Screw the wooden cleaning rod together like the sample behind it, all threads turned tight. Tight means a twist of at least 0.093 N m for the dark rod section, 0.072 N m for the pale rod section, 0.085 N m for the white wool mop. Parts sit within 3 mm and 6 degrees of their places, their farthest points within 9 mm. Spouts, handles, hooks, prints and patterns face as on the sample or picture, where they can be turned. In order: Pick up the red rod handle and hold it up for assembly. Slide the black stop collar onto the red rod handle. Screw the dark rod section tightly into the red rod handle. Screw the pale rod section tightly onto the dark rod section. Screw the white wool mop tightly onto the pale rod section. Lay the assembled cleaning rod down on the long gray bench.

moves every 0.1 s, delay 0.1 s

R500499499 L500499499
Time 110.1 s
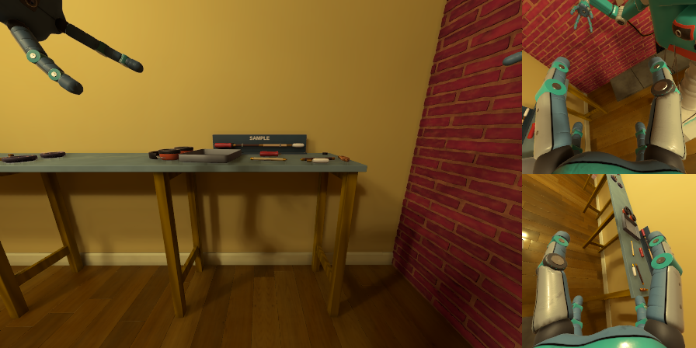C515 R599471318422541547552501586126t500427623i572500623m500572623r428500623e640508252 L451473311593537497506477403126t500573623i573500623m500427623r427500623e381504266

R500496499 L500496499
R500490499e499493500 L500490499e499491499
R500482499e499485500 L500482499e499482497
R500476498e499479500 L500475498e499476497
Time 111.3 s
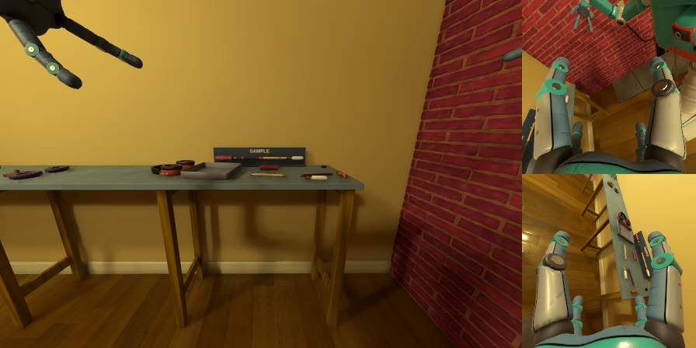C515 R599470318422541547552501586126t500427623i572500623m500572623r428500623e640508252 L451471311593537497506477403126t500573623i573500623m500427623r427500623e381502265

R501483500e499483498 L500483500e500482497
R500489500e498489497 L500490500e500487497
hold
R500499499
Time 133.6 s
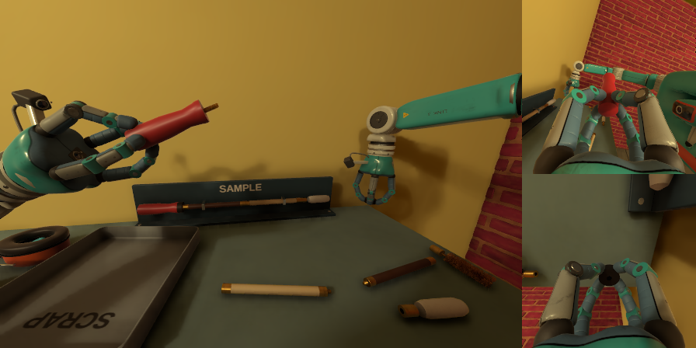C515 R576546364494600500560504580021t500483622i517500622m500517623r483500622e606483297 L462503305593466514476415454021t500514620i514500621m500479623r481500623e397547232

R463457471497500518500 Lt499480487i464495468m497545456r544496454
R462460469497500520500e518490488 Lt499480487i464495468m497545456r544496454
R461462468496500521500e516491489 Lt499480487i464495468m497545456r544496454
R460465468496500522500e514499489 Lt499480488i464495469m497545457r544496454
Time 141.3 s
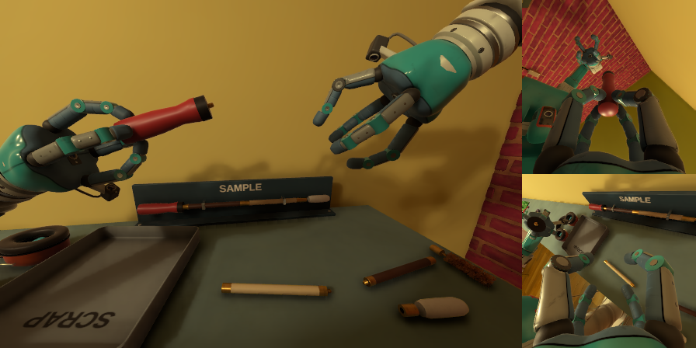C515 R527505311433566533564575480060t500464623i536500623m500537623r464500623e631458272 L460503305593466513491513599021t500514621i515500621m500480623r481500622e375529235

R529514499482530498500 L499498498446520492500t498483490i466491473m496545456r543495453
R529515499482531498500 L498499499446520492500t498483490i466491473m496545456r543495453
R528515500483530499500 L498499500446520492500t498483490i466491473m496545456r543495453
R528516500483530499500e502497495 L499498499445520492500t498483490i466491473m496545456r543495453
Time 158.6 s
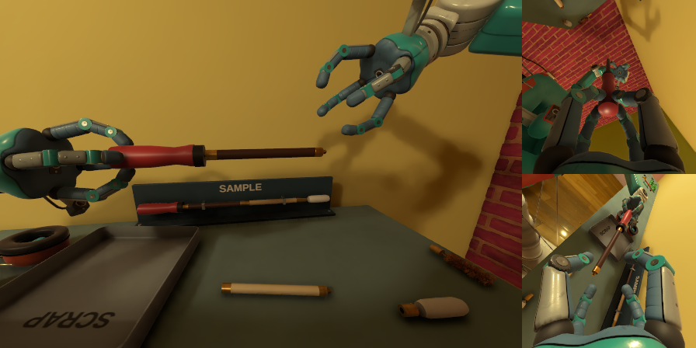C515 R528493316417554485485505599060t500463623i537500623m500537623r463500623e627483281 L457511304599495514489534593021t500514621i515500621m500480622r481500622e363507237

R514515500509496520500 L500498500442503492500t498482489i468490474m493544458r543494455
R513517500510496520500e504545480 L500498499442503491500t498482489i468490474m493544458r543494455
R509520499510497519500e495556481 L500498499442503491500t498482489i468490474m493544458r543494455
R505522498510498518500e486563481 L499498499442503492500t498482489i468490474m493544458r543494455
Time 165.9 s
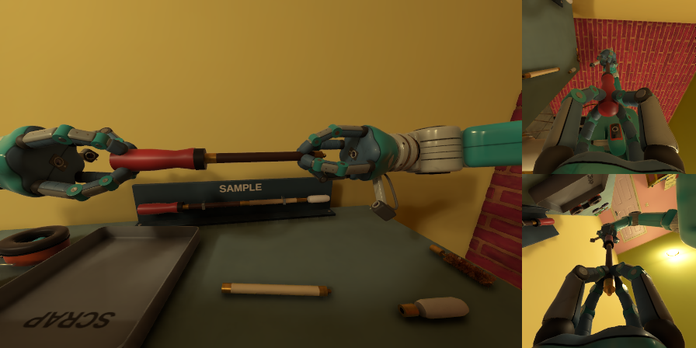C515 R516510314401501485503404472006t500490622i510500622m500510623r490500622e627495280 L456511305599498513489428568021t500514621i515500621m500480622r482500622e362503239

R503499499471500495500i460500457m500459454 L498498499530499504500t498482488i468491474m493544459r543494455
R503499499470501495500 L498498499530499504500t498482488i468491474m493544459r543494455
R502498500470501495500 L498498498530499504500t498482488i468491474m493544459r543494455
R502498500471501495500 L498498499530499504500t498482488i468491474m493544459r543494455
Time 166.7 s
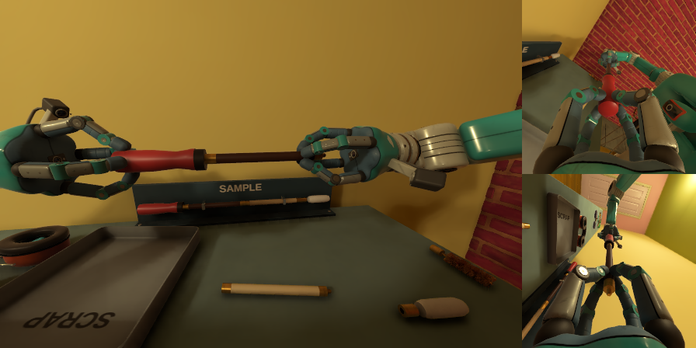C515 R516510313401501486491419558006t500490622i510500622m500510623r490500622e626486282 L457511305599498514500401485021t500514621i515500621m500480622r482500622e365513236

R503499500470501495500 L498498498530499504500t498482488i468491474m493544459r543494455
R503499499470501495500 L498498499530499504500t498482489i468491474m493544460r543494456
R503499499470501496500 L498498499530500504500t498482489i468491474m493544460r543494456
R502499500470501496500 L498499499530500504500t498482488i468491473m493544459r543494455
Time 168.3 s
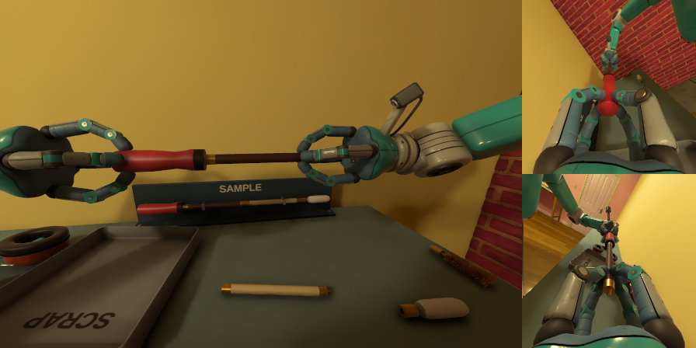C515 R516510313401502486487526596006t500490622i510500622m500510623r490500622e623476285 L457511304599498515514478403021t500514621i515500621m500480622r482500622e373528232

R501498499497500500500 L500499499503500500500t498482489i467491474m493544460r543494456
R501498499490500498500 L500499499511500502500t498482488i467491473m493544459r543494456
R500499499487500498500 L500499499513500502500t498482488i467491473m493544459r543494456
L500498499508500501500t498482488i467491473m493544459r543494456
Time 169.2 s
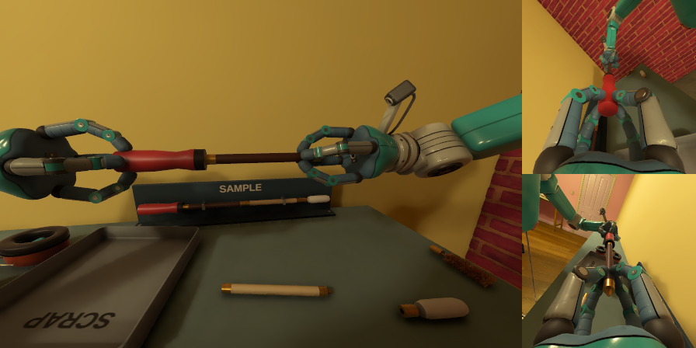C515 R516510313401502486488539591007t500490622i510500622m500510623r490500622e622475286 L457511304599498515515492401021t500514621i515500621m500480622r482500622e374530232

Rt500499500i501500500m500501500r499500500 Lt498482488i467491473m493544459r543494456
R501499499t500498500i502500500m500502500r498500500 Lt498482488i467491473m493544459r543494456
Rt500497499i503500499m500503499r498500499 Lt498482488i467491473m493544459r543494456
R502499500t500493499i506500499m500507499r493500499 Lt498482488i467491473m493544459r543494456
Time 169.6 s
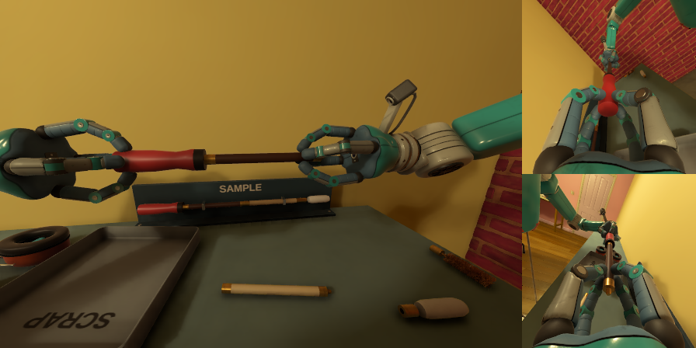C515 R516510313401502486488539591013t500487623i513500623m500513624r487500624e623475286 L457511304599498515515493401021t500514620i515500621m500480622r482500622e374530232

R504500499499500500500t500484500i515500500m500516500r483500499 L499498499498501499500t498482488i467491473m493544459r543494456
R508502496t500478501i522500501m500522501r477500500 L496498498491501498500t498482489i467491473m493544460r543494456e494493499
R510506493498500499500 L492498498479500497500t498482489i467491473m493544460r543494456e489488497
R509509490496500499500m500511500r489500500 L486498497463500495500t498482488i467491473m493544459r543494456e485483494
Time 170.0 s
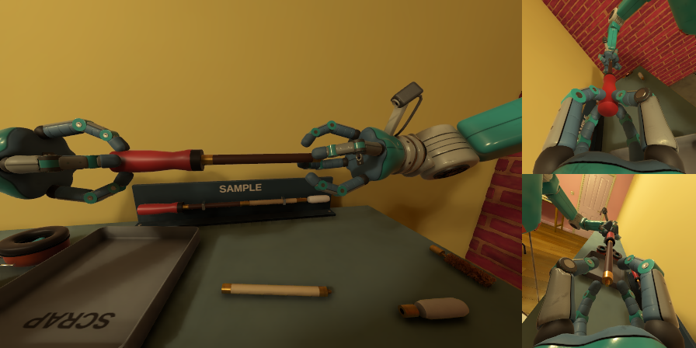C515 R518511313401502486488540591047t500469623i528500623m500529624r470500623e624475285 L455511304599498514514483402021t500514620i515500621m500480622r482500622e373528232

R505511488495500499500r496500500 L482499496452501492500t498482488i467491473m493544459r543494456e482479492
R499512488494501499500 L480498496448501491500t498482488i467491473m493544459r543494456e482476492
R493512489493501498500i501500500 L479498496446501491500t498482489i467491473m493544460r543494456
R489511490493500497500 L479498496445501492500t498482489i467491473m493544460r543494456
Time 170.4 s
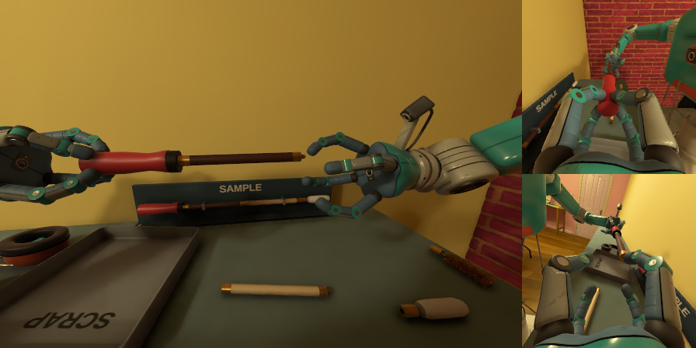C515 R519517308401502487490548587060t500463623i536500623m500536623r464500623e625477283 L448511303599498514507422437021t500514621i515500621m500480622r482500622e366520229

R488511490492500497500 L479499496445501492500t498482489i467491473m493544460r543494456
R489511490493501496500 L480498496446501491500t498482488i467491473m493544459r543494456
R490510491494503493500e494495506 L480498496445500491500t498482488i467491473m493544459r543494456
R491507493497504488500e493483506 L479498496445501492500t498482488i467491473m493544460r543494456e493484496
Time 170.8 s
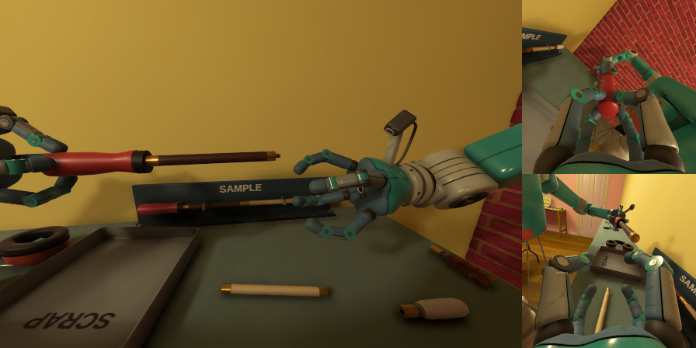C515 R514522304401507488494558582060t500463623i536500623m500536623r464500623e623479285 L438511302599498514496401514021t500514621i515500621m500480622r482500622e360509226

R491506494499505484500e492477505 L479498496445501492500t498482489i467491473m493544460r543494456e491470496
R492506495499506483500e492475505 L479498496446500492500t498482489i467491473m493544460r543494456
R493505496500506483500e491477505 L479497496446500492500t498482489i467491473m493544460r543494456
R494505496501505482500e489478505 L480499496445501491500t498482489i467491474m493544460r543494456
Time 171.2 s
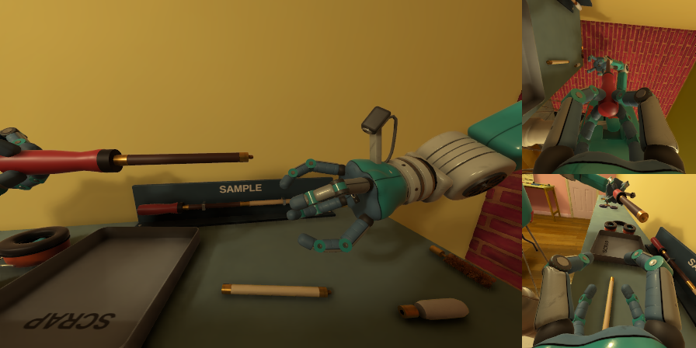C515 R511526302404528495513559580060t500463623i536500623m500537623r464500623e620471288 L429511300599499515487443581021t500514621i515500621m500480622r482500622e356496224

R494504496502505482500e489481505 L479498496446501491500t498482489i467491474m493544460r543494456
R494504497502505482500 L480498496445501492500t498482489i467491474m493544460r543494456
R494504497502505482500e488492507 L480498496445501492500t498482489i467491474m493544460r543494456
R494505497503505482500e491502507 L479498496445501492500t498482489i467491474m493544460r543494456
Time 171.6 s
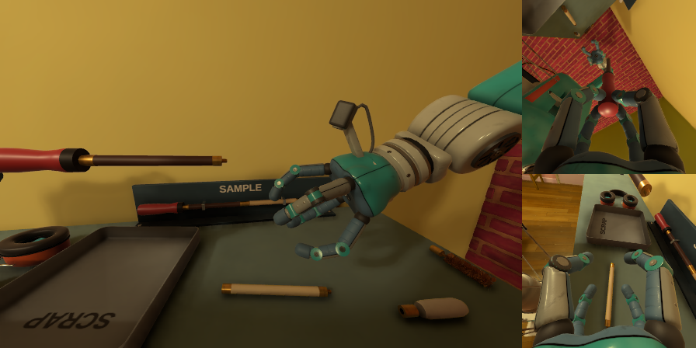C515 R508529302415553503534551579060t500463623i536500623m500537623r464500623e615463290 L420511299599499515486522596021t500514621i515500621m500480622r482500622e354488223

R495506496503505482500 L479498496445500492500t498482489i467491474m493544460r543494456
R495505497503506483500 L480498497446500492500t498482489i467491474m493544460r543494456
R494504498503505483500e477498513 L480498496446501492500t498482489i467491474m493544460r543494456
R494505499503505482500e474499515 L479499496445501491500t498482489i467491474m493544460r543494456
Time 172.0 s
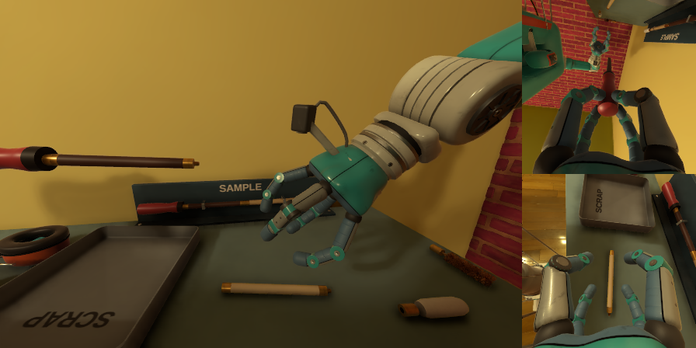C515 R506532300432572511552536577060t500463623i536500623m500537623r464500623e609463294 L411510298599500515493587550021t500514621i515500621m500480622r482500622e354481223

R494506499503505482500e469499515 L479499496445500491500t498482489i467491474m493544460r543494456
R494507498503505483500 L479498496445500492500t498482488i467491473m493544459r543494456
R494508498503505483500 L479499496445501492500t498482488i467491473m493544459r543494456
R493507500503505483500 L480498497445501491500t498482489i467491474m493544459r543494456
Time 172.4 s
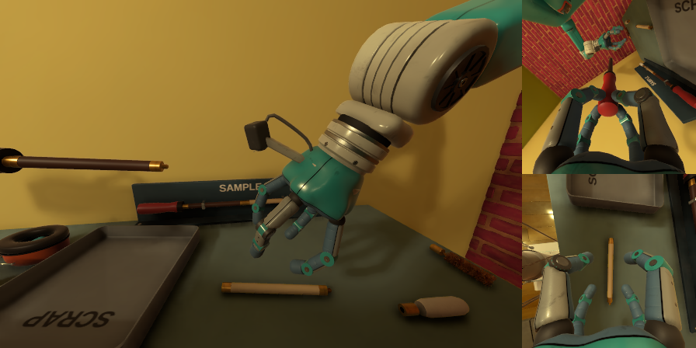C515 R504535300454587519565518574060t500463623i536500623m500537623r464500623e596462300 L402510296599500515504595471021t500514620i515500621m500480622r482500622e354478223

R494509500503505484500 L480499497445500491500t498482489i467491473m493544459r543494456e502493506
R494512500502504487500 L480498496445500492500t498482489i467491473m493544459r543494456e501494505
R495513501501503492500 L480497496446501492500t498482489i467491473m493544459r543494456e501497505
R496511501501501495500 L480499496445501492500t498482489i467491473m493544459r543494456e502498504
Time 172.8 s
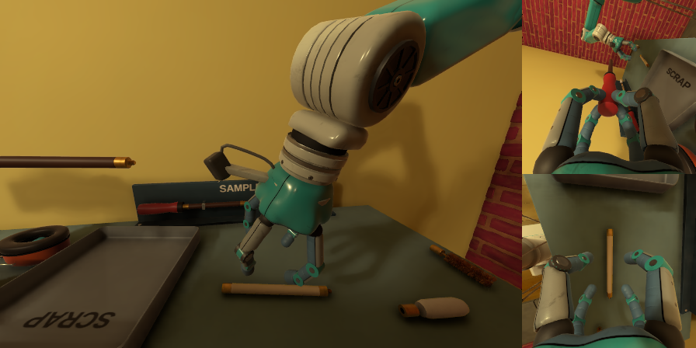C515 R501541301475594524572502570060t500463623i536500623m500537623r464500623e580459304 L393510295599500514513543411021t500514620i515500621m500480622r482500622e355476224

R497507501 L480499496447500492500t498482489i467491473m493544459r543494456e501499507
R499504500500500499500 L482499496451500492500t498482489i467491473m493544459r543494456
L486498497461500494500t498482488i467491473m493544459r543494456
R500500499 L492499498475500496500t498482488i467491473m493544459r543494456e504491510
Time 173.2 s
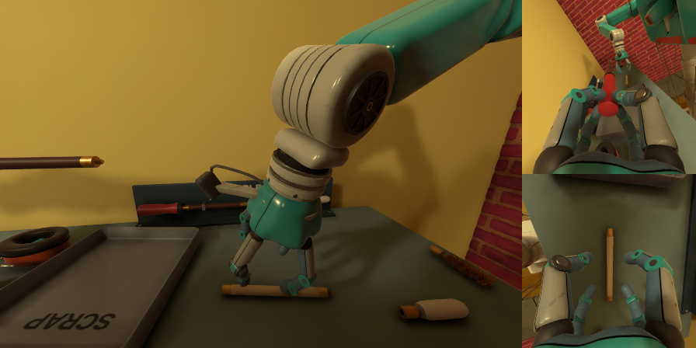C515 R500545301478595524572499569060t500463623i536500623m500537623r464500623e575462305 L384511294599500514513470406021t500514620i515500621m500480622r482500622e355475227

L496498499487500497500t498482488i467491473m493544459r543494456e505487511
Lt498482489i467491473m493544459r543494456e503493506
Lt498482489i467491473m493544459r543494456
L500499498t498482489i467491473m493544459r543494456
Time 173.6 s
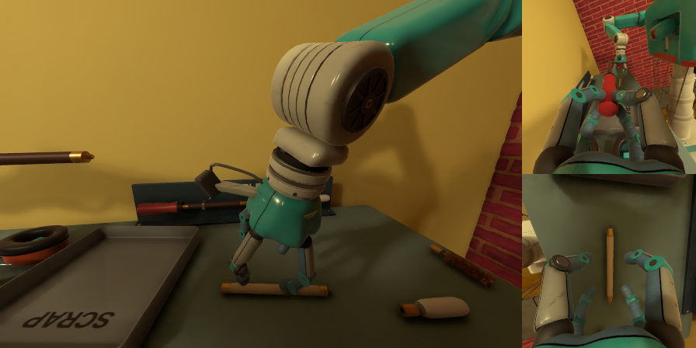C515 R500544301478595524572499569060t500463623i536500623m500537623r464500623e575461305 L383510294599500514512453412021t500514620i515500621m500480622r482500622e356471230

Lt498482489i467491473m493544459r543494456
Lt498482488i467491473m493544459r543494456
Rt500504500i496500500m500496500r503500500 L500498499500500500500t498482488i467491473m493544459r543494456
R498502500500501499500t500505500i495500500m500495500r505500500 Lt498482488i467491473m493544459r543494456
R496506502499501497500t500505500i495500500m500495500 Lt498482489i467491473m493544459r543494456
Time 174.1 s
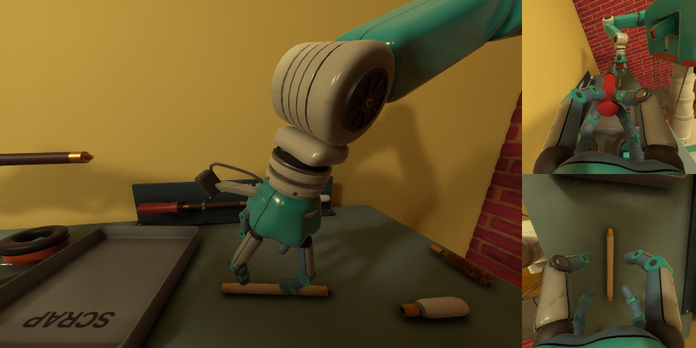C515 R500544301478595524572499569059t500464623i536500623m500536623r464500623e575461305 L383510294599500514512453412021t500514620i515500621m500480622r482500622e356471230

R492513505497501493500t500505500i495500500m500495500r505500500 Lt498482489i467491473m493544459r543494456
R489518507495501489500t500505500i495500500m500495500r505500500 L500499500t498482489i467491473m493544459r543494456
R489521507494502488500t500502500i498500500m500498500r502500500 Lt498482489i467491473m493544459r543494456
R491521506495502488500t500509497i487500496m500487496r512500497 Lt498482488i467491473m493544459r543494456
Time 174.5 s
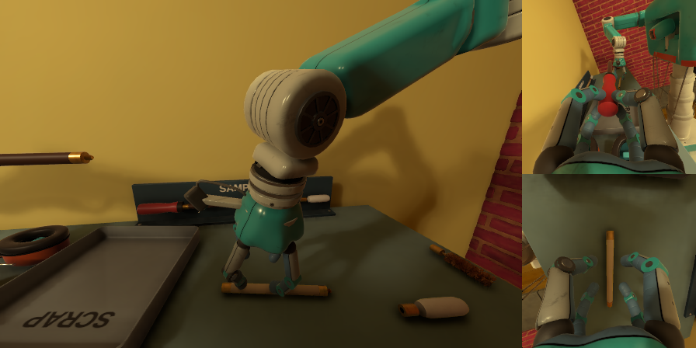C515 R497550303488597520573495568046t500471623i530500623m500530623r470500623e567464306 L383510294599500514512453412021t500514620i515500621m500480622r482500622e356471230

R494519504497501492500t500501500i499500500m500498500r502500500e476513499 Lt498482488i467491473m493544459r543494456
R496516503499501496500t500507498i490500497m500490497r510500497e485508499 Lt498482488i467491473m493544459r543494456
R499510502t500497501i504500501m500504501r497500501e495507500 Lt498482489i467491473m493544459r543494456
R500504501500500500500i504500501m500504501 Lt498482489i467491473m493544459r543494456
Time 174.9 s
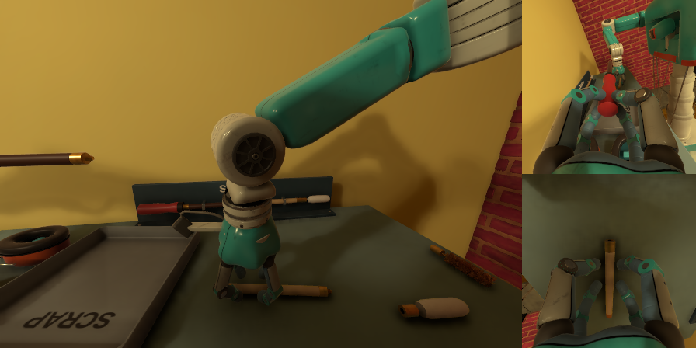C515 R495559305501599515573489567035t500475622i523500622m500523622r476500622e557470306 L383511294599500514512453412021t500514620i515500621m500480622r482500622e357472230

R500501500r495500502 Lt498482489i467491473m493544459r543494456
R500499499 Lt498482489i467491473m493544459r543494456
Lt498482489i467491473m493544459r543494456
Rt500497501 Lt498482489i467491473m493544459r543494456
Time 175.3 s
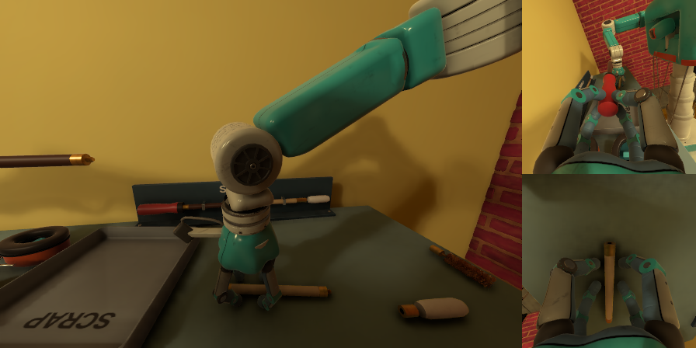C515 R495560306501599515573490567039t500474622i527500623m500527623r474500623e557472306 L383511294599500514512453412021t500514620i515500621m500480622r482500622e356472230

Rt500501501i497500500m500497500r502500500 Lt498482488i467491473m493544459r543494456
R500498499t500510501i489500500m500489500r511500500 Lt498482488i467491473m493544459r543494456
R500497499t500511500i489500500m500488500 Lt498482489i467491473m493544459r543494456
Rt500512500i488500500m500488500r512500500 Lt498482489i467491473m493544459r543494456
Rt500507498i489500497m500489497r510500497 Lt498482489i467491473m493544459r543494456
Rt500517489i475500484m500475484r524500484 Lt498482489i467491473m493544459r543494456
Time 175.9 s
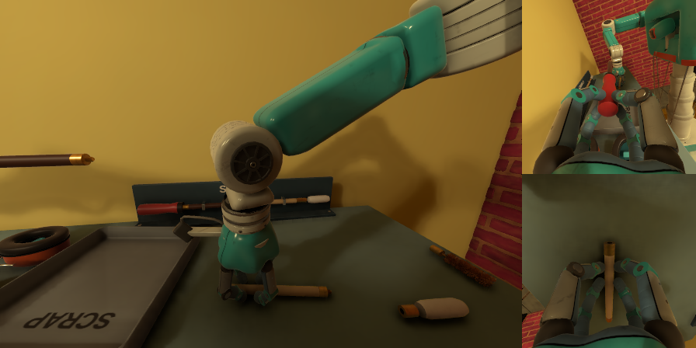C515 R495560306501599515573489567020t500484623i518500623m500517624r483500623e557471306 L383511294599500514512453412021t500514620i515500621m500480622r482500622e356472230

Rt500527478i463500467m500463466r536500467 Lt498482489i467491473m493544459r543494456
Rt500527478i463500464m500462463r538500464 Lt498482489i467491473m493544459r543494456
Rt500527478i462500463r538500463 Lt498482489i467491473m493544459r543494456
Ri462500462m500461461r538500462 Lt498482489i467491473m493544459r543494456
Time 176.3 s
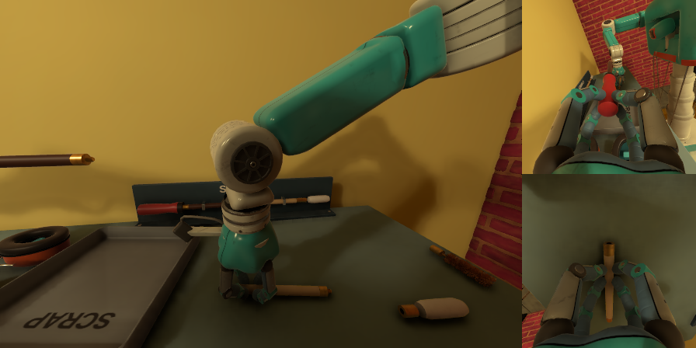C515 R495560306501599515573489567014t500487621i515500623m500515623r486500622e557471306 L383511294599500514512453412021t500514621i515500621m500480622r482500622e356472230

R500498500t500528477i461500461m500461460r539500461 Lt498482489i467491473m493544459r543494456
R500495500t500529476i461500460m500460459r539500460 Lt498482489i467491473m493544459r543494456
R501489500 Lt498482489i467491473m493544459r543494456
R503475499 L502498499t498482489i467491473m493544459r543494456
R506461500501499500500 L506498499t498482489i467491473m493544459r543494456
R511452502503498500500e518465496 L514498501t498482489i467491473m493544459r543494456
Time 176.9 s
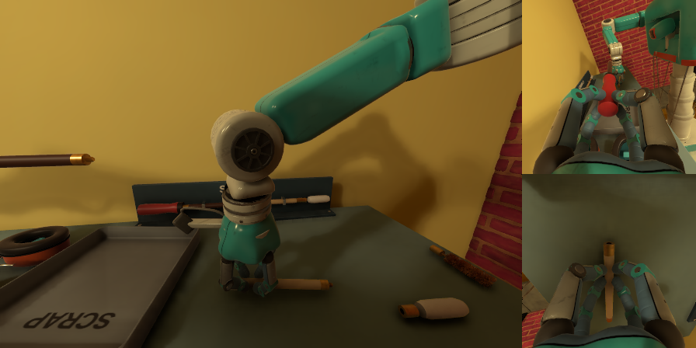C515 R495555306501599515574490567014t500487621i515500623m500515623r486500622e558468306 L383511294599500514512453412021t500514621i515500621m500480622r482500622e356472230

R517449503505497500500e522461493 L523498502t498482489i467491473m493544459r543494456
R525450504507495500500 L532498504t498482489i467491473m493544459r543494456
R530453505507494500500 L538498505t498482489i467491473m493544459r543494456
R535457506507495500500 L542498505t498482489i467491473m493544459r543494456
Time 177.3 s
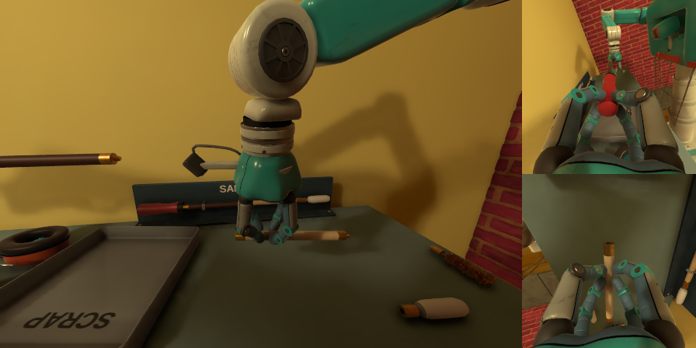C515 R502534308499598522570485570014t500487621i515500623m500515623r486500622e569453303 L392511295599500514512453412021t500514621i515500621m500480622r482500622e356470229

R539461507508495500500 L542498505t498482489i467491474m493544459r543494457
R542464508508495500500 L541498505t498482489i467491474m493544459r543494457
R542467509508495500500 L542498505t498482489i467491473m493544459r543494456
R530472509507496499500e534486480 L541498505t498482489i467491473m493544459r543494456
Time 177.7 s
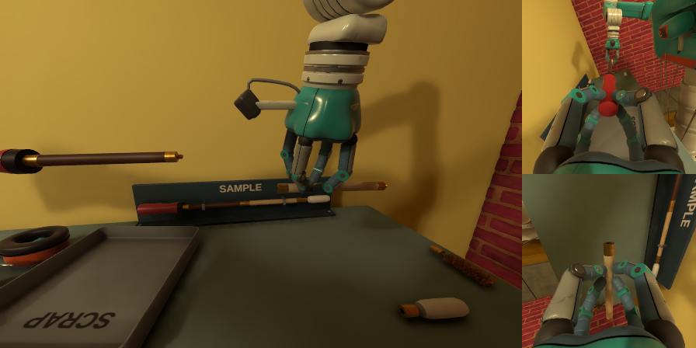C515 R519517311497594533564477573014t500487621i515500623m500515623r486500622e588442296 L410511298599500514512453412021t500514621i515500621m500480622r482500622e357469230

R513477507505496499500 L539499505t498482489i467491473m493544459r543494456
R492485502504497499500 L534499505t498482489i467491474m493544459r543494457
R477493498 L530499504t498482489i467491474m493544459r543494457
R475498497 L523498503t498482489i467491474m493544459r543494457e504500511
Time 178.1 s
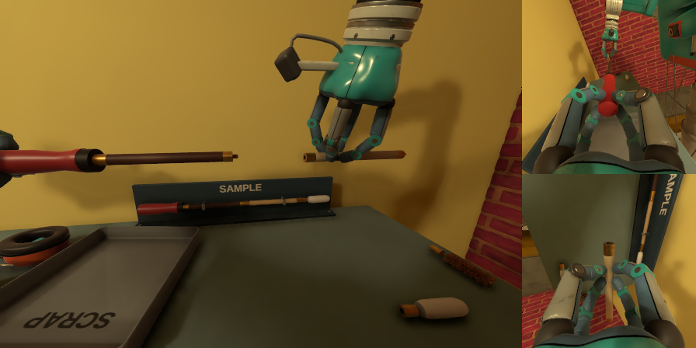C515 R525508314495591541560470574014t500487621i515500623m500515623r486500622e597438290 L427511300599500514512453412021t500514621i515500621m500480622r482500622e358469234

R481499497501500500500 L516499502t498482489i467491473m493544459r543494456
R490499497 L509498500t498482489i467491473m493544459r543494456
R495498498 L505498499t498482489i467491474m493544459r543494457
Lt498482489i467491474m493544459r543494457
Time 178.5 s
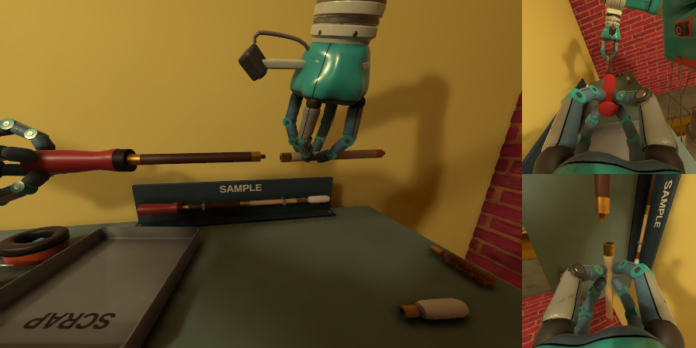C515 R517508313495591542560469574014t500487621i515500623m500515623r486500622e588437293 L434511301599500514512453412021t500514621i515500621m500480622r482500622e359469237

Lt498482489i467491474m493544459r543494457
Lt498482489i467491474m493544459r543494457
Lt498482489i467491474m493544459r543494457
Lt498482489i467491474m493544459r543494457
Lt498482489i467491474m493544459r543494457
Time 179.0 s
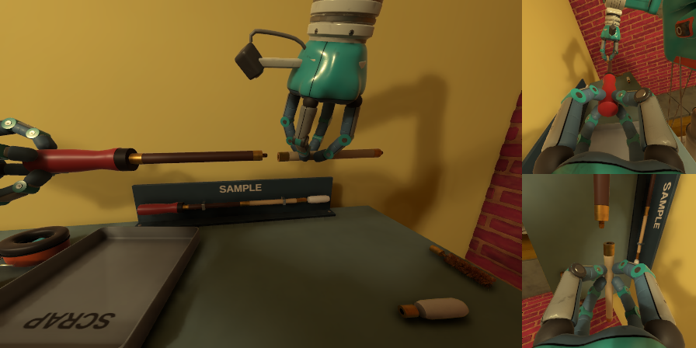C515 R516508313495591542560469574014t500487621i515500623m500515623r486500622e588437293 L435511301599500514512453412021t500514621i515500621m500480622r482500622e359469238

Lt498482489i467491474m493544459r543494457
R500498497 Lt498482489i467491474m493544459r543494457
R499497495500501499500 Lt498482489i467491474m493544459r543494457
R497496494 Lt498482489i467491474m493544459r543494457
R496496494501502499500 Lt498482489i467491474m493544459r543494457
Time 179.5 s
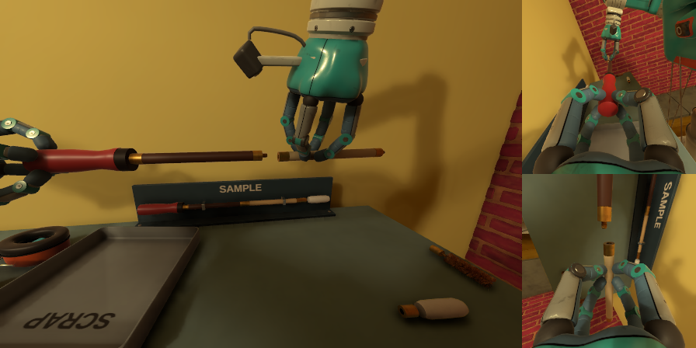C515 R516507312496591542560469574014t500487621i515500623m500515623r486500622e587437293 L435511301599500514512453412021t500514621i515500621m500480622r482500622e359469238

R494497493 Lt498482489i467491474m493544459r543494457
R493497493500501499500 Lt498482489i467491474m493544459r543494457
R494498495 Lt498482489i467491474m493544459r543494457
R495498498 Lt498482489i467491474m493544459r543494457
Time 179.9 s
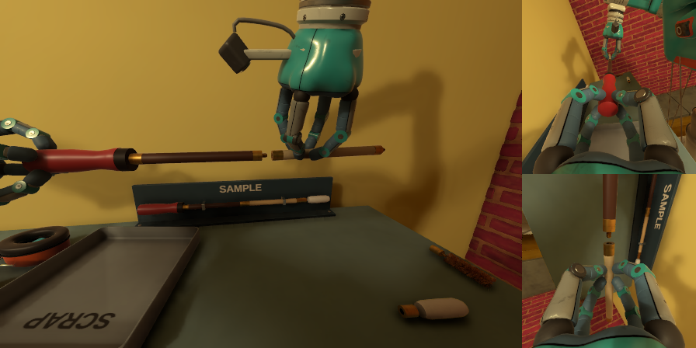C515 R513507310498591542561468572014t500487621i515500623m500515623r486500622e583435293 L435511301599500514512453412021t500514621i515500621m500480622r482500622e359469238

R496498499 Lt498482489i467491474m493544459r543494457
R496498499 Lt498482489i467491474m493544459r543494457
R496499499 Lt498482489i467491474m493544459r543494457
R496499499 Lt498482489i467491474m493544459r543494457
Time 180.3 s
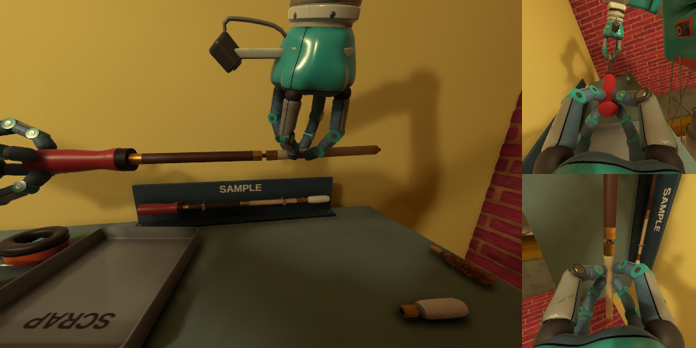C515 R512507310498591542561468572014t500487621i515500623m500515623r486500622e581435294 L435511301599500514512453412021t500514621i515500621m500480622r482500622e359469238

Lt498482489i467491474m493544459r543494457
R499499498500500500500 Lt498482489i467491474m493544459r543494457
Lt498482489i467491474m493544459r543494457
Lt498482489i467491474m493544459r543494457
L501499499502500500500t498482489i467491474m493544459r543494457
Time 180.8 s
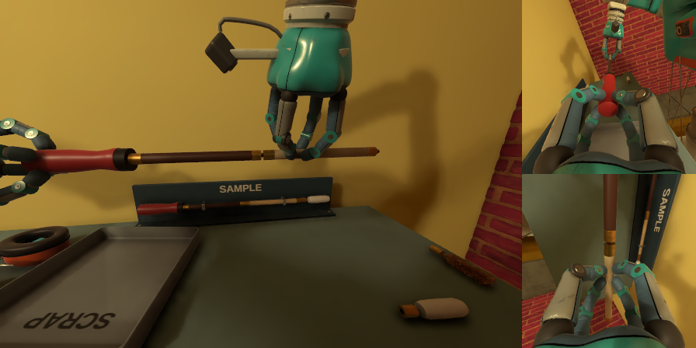C515 R511507310498591542562468572013t500488621i515500623m500514623r486500622e580435294 L434511301599500514512453413021t500514621i515500621m500480622r482500622e359469237

R500498499 L501499499511500501500t498482489i467491474m493544459r543494457
R500498499499499500500 L501498499522500503500t498482489i467491474m493544459r543494457
R500498500497500500500 L501499499537500505500t498482489i467491474m493544459r543494457
R500499500496500499500 L501499499549500507500t498482489i467491474m493544459r543494457
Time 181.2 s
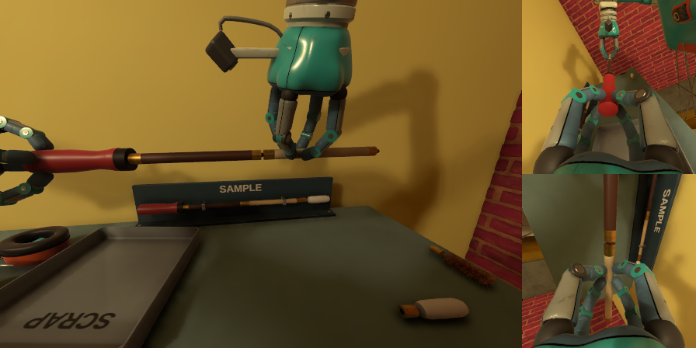C515 R511507310498591541562469572013t500488621i515500623m500514623r486500622e581435294 L434511301599500514514475404021t500514621i515500621m500480622r482500622e359470237

R499500501496499499500 L501500499555500508500t498482489i467491474m493544459r543494457
R499500501496499500500 L501500499556500508500t498482489i467491474m493544459r543494457
R500501501496499500500 L501500499557500508500t498482489i467491474m493544459r543494457e498508496
R500501502496498500500e502502501 L501500499556500508500t498482489i467491474m493544459r543494457
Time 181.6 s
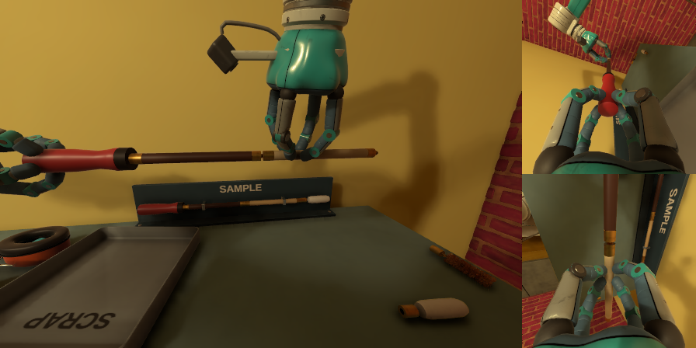C515 R511507310498594535562474574013t500488621i515500623m500514623r486500622e581437295 L434511301599500514512553416021t500514621i515500621m500480622r482500622e358475235

R500501502496498500500 L501499500556500508500t498482488i467491473m493544459r543494456
R499501502496499500500 L501499500556500509500t498482488i467491473m493544459r543494456
R499502502496499500500 L501500500556500509500t498482488i467491473m493544459r543494456
R500501501496498500500 L501499500557500509500t498482489i467491474m493544459r543494457
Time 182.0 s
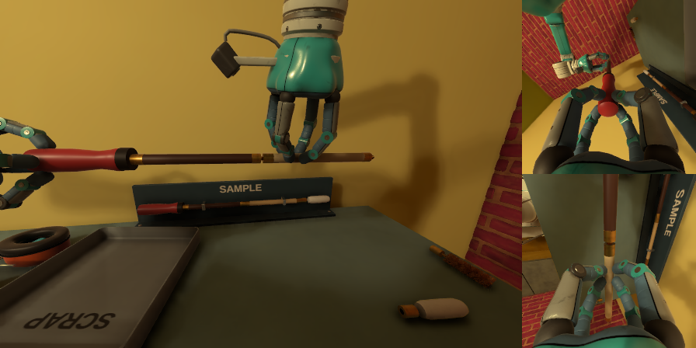C515 R511508311497596529561479576013t500488621i515500623m500514623r486500622e582438295 L434512301599500515502599483021t500514620i515500621m500480622r482500622e357479233

R500500501496499500500 L501499501557500508500t498482489i467491474m493544459r543494457
R500499500496499499500 L501499501556500508500t498482489i467491474m493544459r543494457
R499499500496499499500 L500499500556500509500t498482489i467491474m493544459r543494457
R499499500496500499500 L500498500556499509500t498482489i467491474m493544459r543494457e499509495
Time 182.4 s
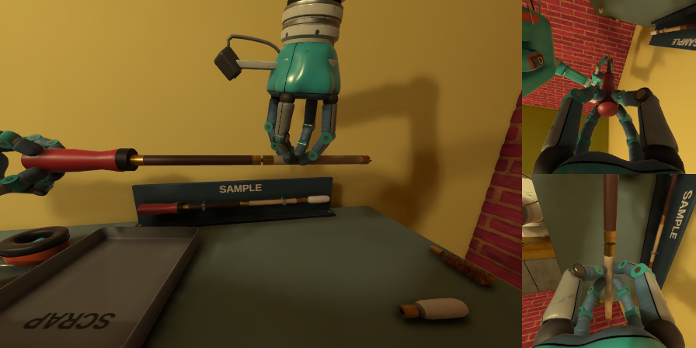C515 R511509312496597523560484578013t500488621i515500623m500514623r486500622e583440296 L435512302599499514491578562021t500514620i515500621m500480622r482500622e356485231

R500498499496500499500 L501497500556499508500t498482489i467491474m493544459r543494457
R500498499496500499500 L501497500556500508500t498482488i467491473m493544459r543494456
R500498500496500499500 L500498500557500509500t498482488i467491473m493544459r543494456
R499499500496500499500 L500498500556500509500t498482488i467491473m493544459r543494456
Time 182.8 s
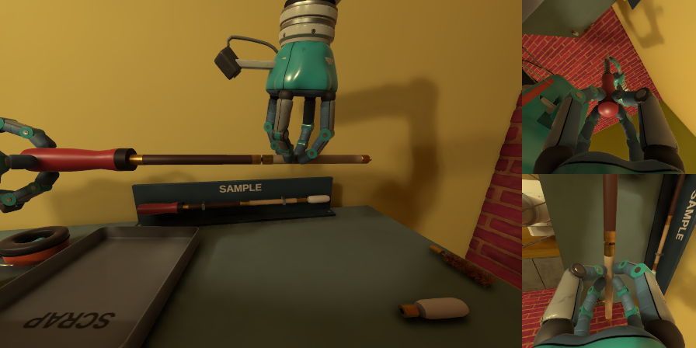C515 R510509312497598517560488579013t500488621i515500623m500514623r486500622e583441297 L434511302599500514486506599021t500514621i515500621m500480622r482500622e356490229

R500498500496500499500 L501497500556500508500t498482488i467491473m493544459r543494456
R500498499496500499500 L501497499556500508500t498482489i467491474m493544460r543494457e502516496
R500498499496500499500 L501497498556499507500t498482489i467491474m493544460r543494457
R500499499496500499500 L501497498556499507500t498482488i467491473m493544459r543494456
